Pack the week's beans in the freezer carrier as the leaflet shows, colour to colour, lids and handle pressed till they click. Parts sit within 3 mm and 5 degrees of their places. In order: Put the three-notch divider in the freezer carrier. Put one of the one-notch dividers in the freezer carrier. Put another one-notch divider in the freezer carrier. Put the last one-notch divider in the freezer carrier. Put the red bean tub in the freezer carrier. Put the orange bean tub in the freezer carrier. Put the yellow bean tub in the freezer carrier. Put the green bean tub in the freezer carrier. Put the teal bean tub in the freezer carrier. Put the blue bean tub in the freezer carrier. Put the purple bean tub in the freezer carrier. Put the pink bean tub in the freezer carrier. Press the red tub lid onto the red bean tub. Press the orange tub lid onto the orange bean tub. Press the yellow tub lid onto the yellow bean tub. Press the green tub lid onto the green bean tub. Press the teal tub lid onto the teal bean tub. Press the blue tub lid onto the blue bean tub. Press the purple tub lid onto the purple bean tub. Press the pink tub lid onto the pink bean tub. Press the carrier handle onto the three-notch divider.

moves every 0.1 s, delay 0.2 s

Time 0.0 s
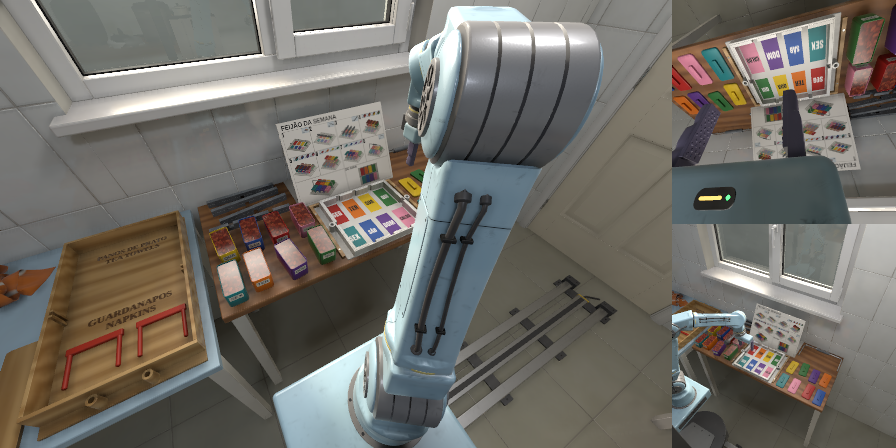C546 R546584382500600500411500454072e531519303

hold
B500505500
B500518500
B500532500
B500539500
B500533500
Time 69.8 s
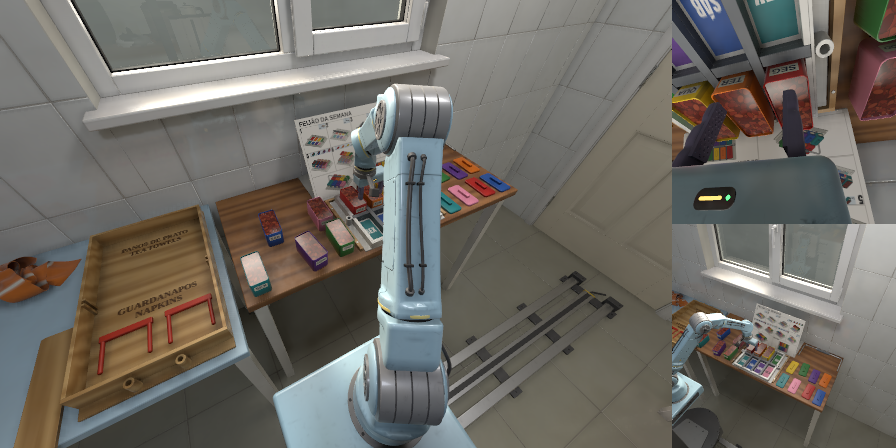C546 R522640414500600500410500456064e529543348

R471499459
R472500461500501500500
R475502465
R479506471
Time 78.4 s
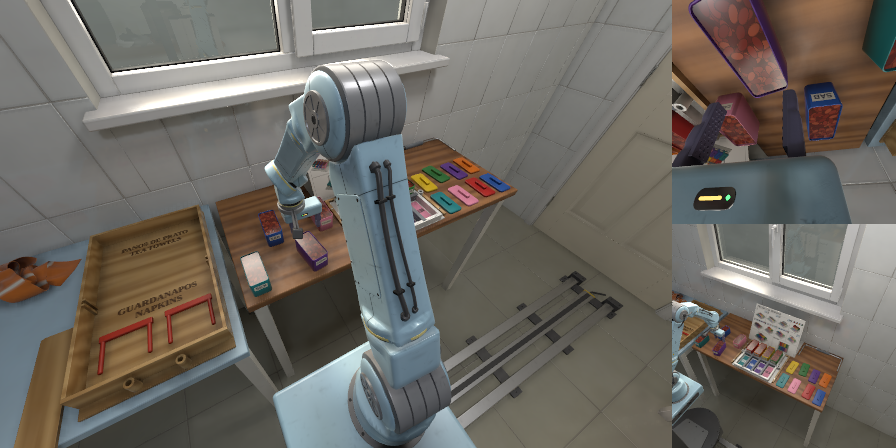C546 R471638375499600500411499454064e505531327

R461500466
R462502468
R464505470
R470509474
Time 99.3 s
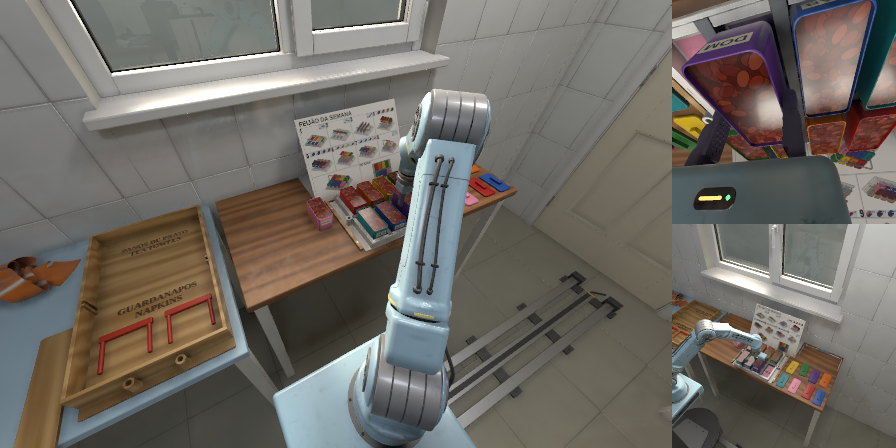C546 R557645414500600500411500454053e545546349

R500517500
R500509500
hold
R500500500
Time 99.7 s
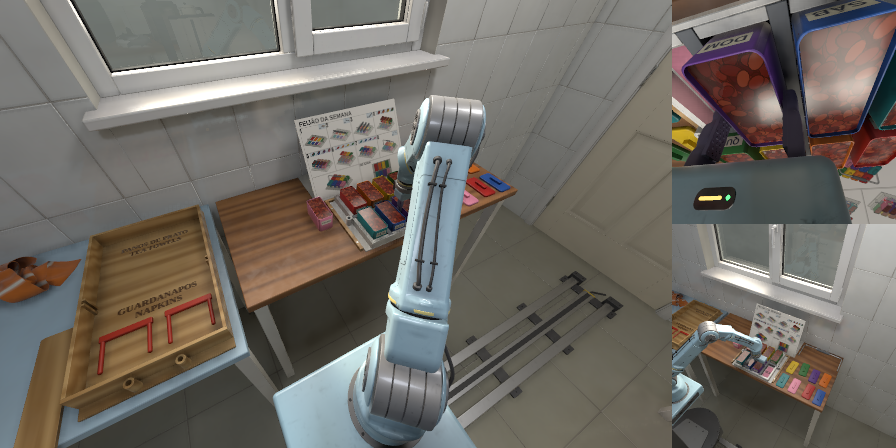C546 R557652414499600500411499454053e546549352

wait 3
R500501500500500500510
R500501500500500500507
hold
hold
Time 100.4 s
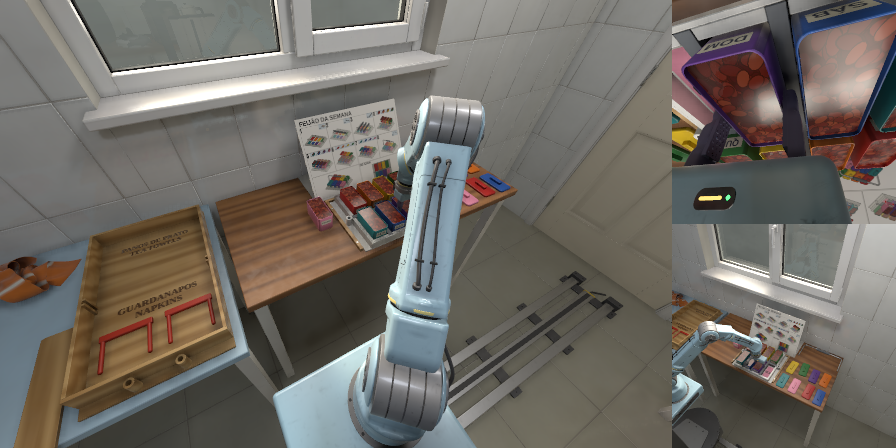C546 R557652414500600500411500455054e546550353

R500493500
R499482499
R492475499
R481476499
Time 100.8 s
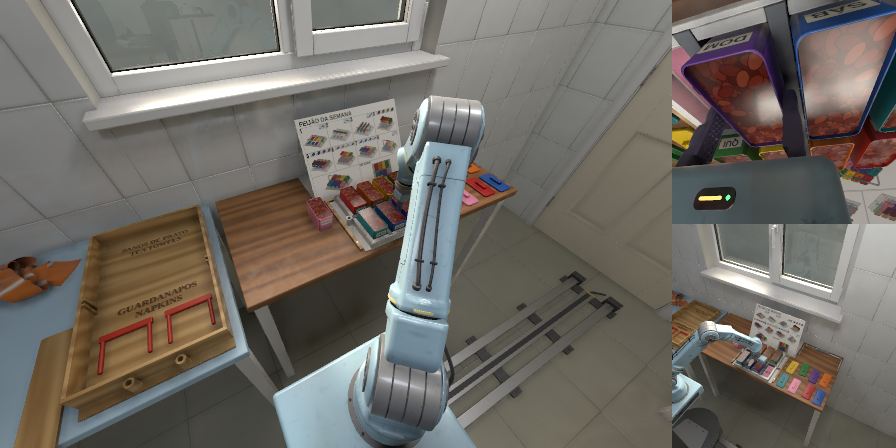C546 R557652414500600500411500454060e546549352

R468484498500500500504
R457489497
R451494497
R450497497
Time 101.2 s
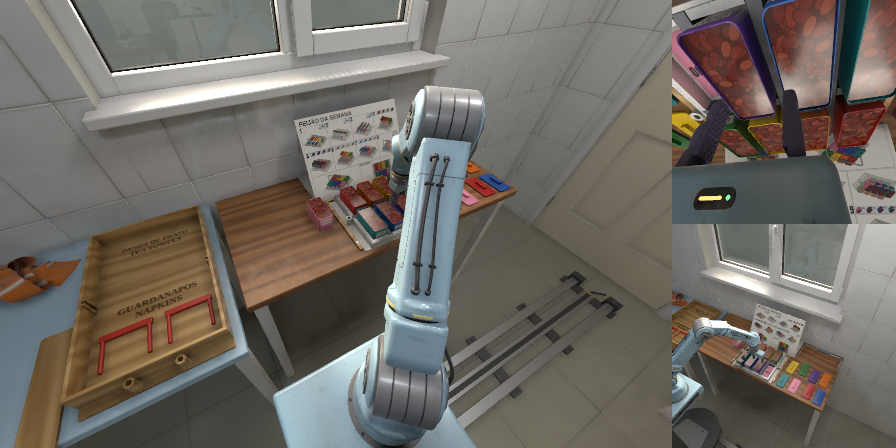C546 R549642413500600500411500455060e540544348

R450498497
R449498497
R449499497e478500500
R449499497e478502500
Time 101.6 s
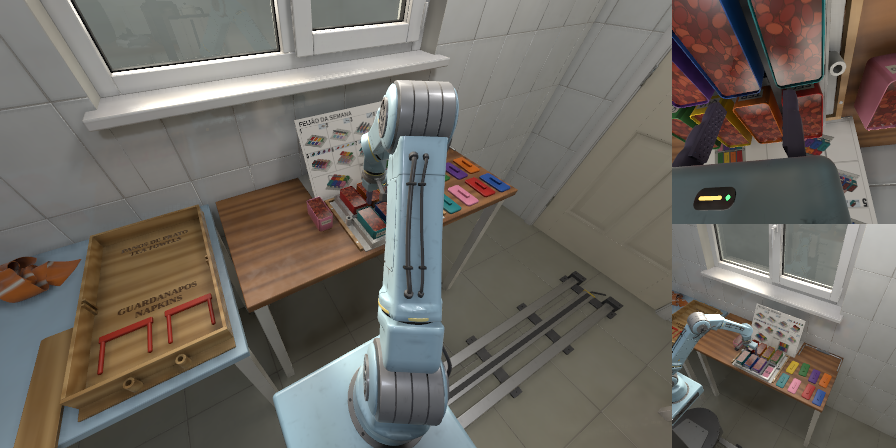C546 R527640412500600500411500455064e529541347

R449499497e476503500
R449499497
R452500497
R455502497
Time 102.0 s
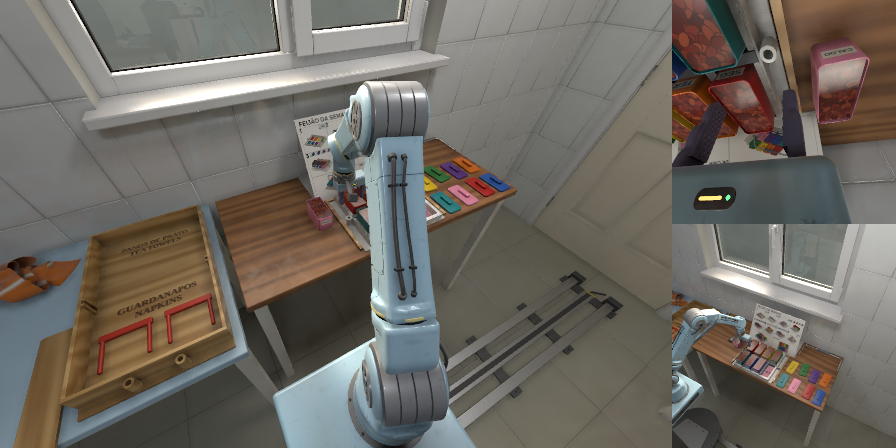C546 R505640411500600500411500455064e519542346

R464505498
R474509499
R485508500500500500500
R494505500
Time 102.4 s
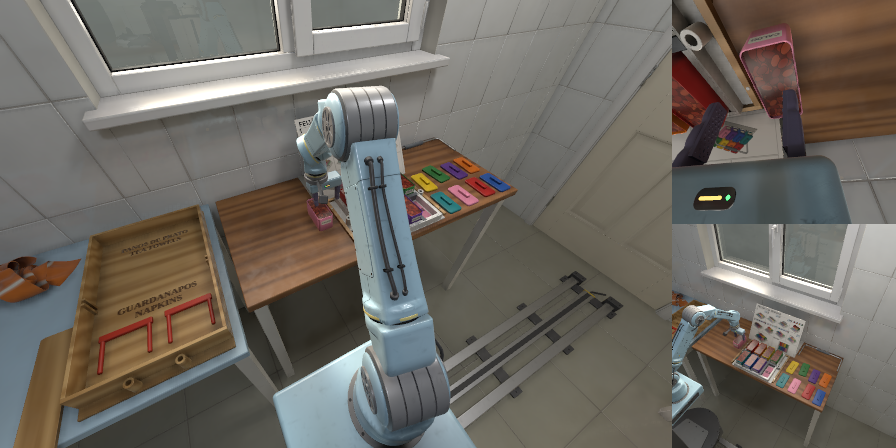C546 R486640410500600500411500455064e509544347

hold
hold
hold
R499510502
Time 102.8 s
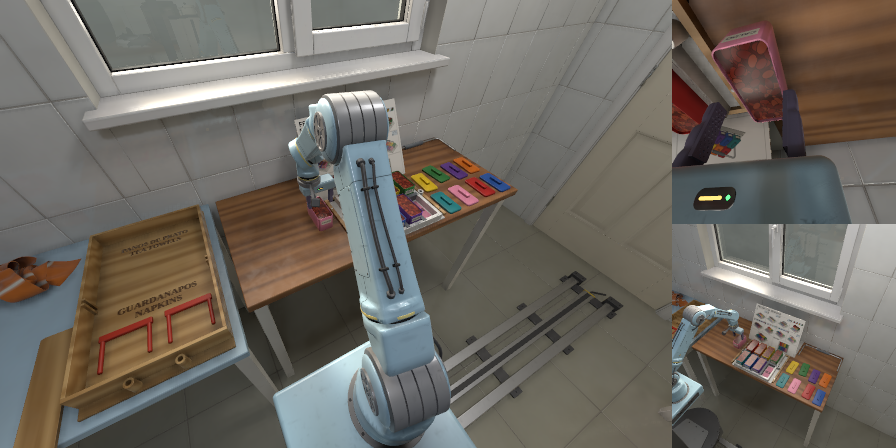C546 R482643410500600500411500455064e506546348

R499521505500501500500
R499527506
R500524505500500500460
R501515503500500500460
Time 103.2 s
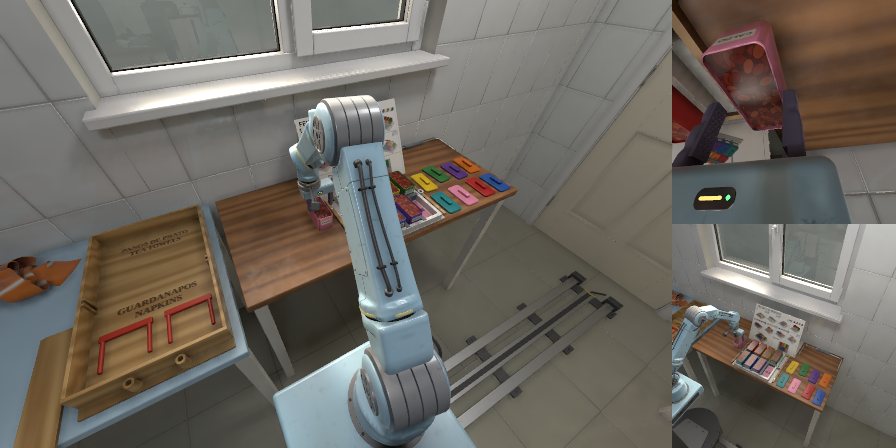C546 R482649411500600500411500455064e506548350

R502505502500500500460
R501501500500500500460
R500501500500500500490
R500500500500500500490
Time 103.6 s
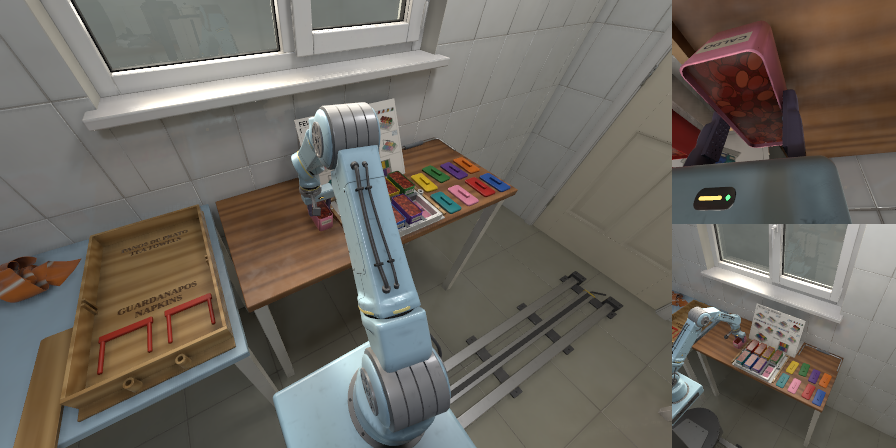C546 R482654413500600500411500455053e505552354

R500500500500500500490
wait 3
R504485500
R510469501
R522461503
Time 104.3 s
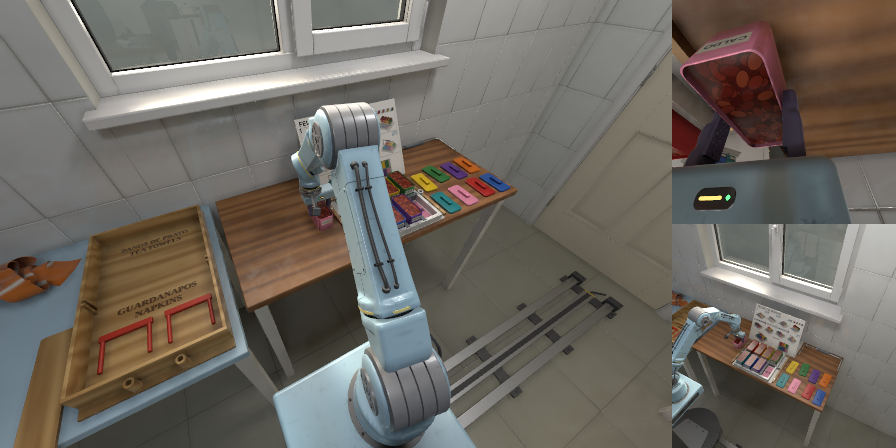C546 R482654413500600500411500455053e505552354

R534464505
R544470507
R550476507
R551484507
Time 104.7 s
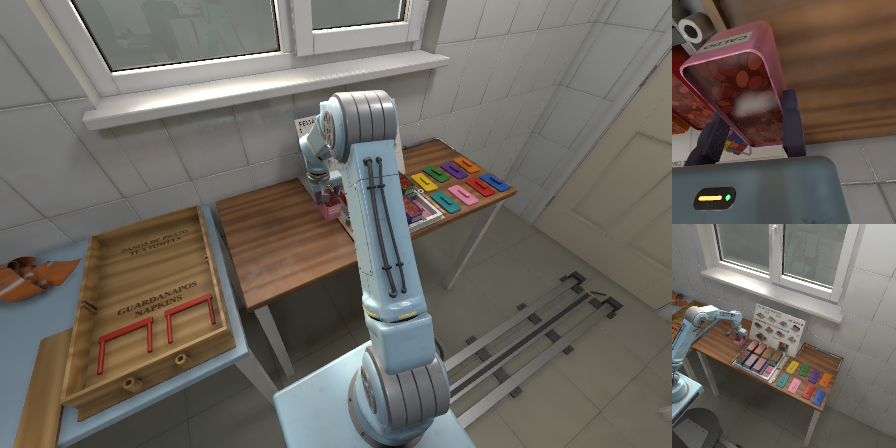C546 R491640413500600500411500455053e511545348

R552487507
R552489506
R554491506
R554493506
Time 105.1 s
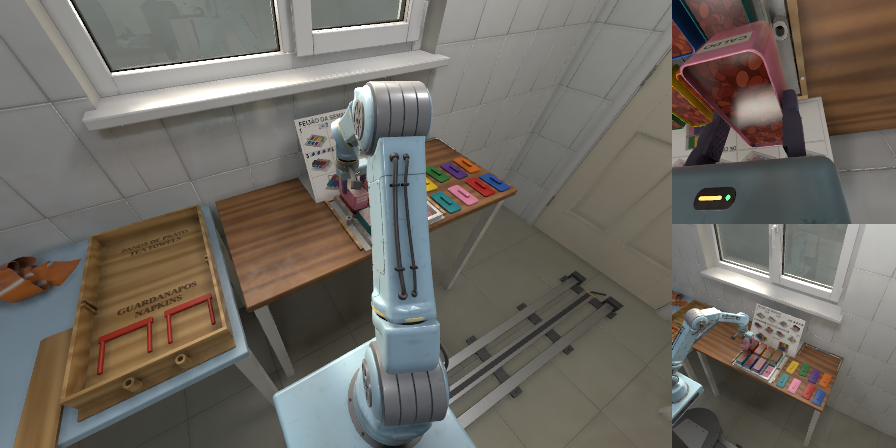C546 R513632416500600500411500455053e523541346

R553495506
R554497506
R554499505
R554503505
